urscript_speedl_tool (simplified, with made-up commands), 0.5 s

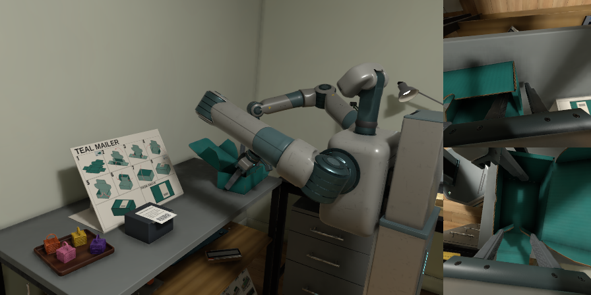R 162 502 1586, -4 100 -4, -87 -1 50, 73. L 68 557 1412, -47 84 27, -49 1 -87, 44. Camera 1369, 1 27 96, 100 -5 0

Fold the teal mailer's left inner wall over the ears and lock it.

right: speedl(in_tool([0.006, 0.001, -0.033, 0.00, 0.01, 0.00]), a=5)
right: rq_move(124)
left: speedl(in_tool([-0.001, 0.008, 0.002, 0.01, -0.05, 0.01]), a=5)
left: rq_move(238)
